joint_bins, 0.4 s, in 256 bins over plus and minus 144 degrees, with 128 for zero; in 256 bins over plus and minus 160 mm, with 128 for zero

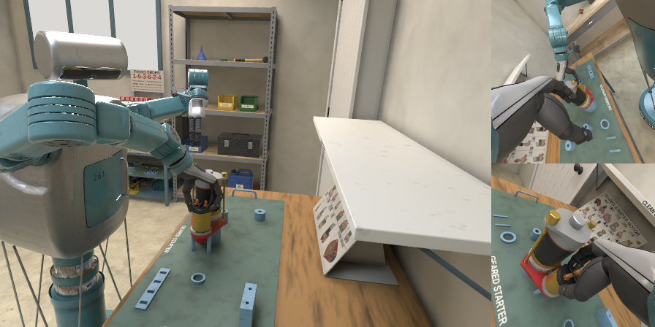R joints 126 32 -115 124 65 -51 72, 463 -52 951, -2 0 -100, 85 53 -1, 42, tips 15 18 124, 24 75 125, 5 75 125. L joints 106 65 -64 128 114 -76 -2, 375 172 1087, 0 0 -100, -33 94 0, 71, tips 16 -4 124, 24 -90 125, 7 -90 125. Torso joints 240. Base. Camera 689 -817 1327, -13 95 -30, 99 15 4

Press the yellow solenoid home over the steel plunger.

127 128 128 128 127 128 129 71 128 128 128 128 128 128 128 128 128 128 128 128 128 128 128 128 189 128 128 128 128 128 128 128 128 128 128 128 128 128
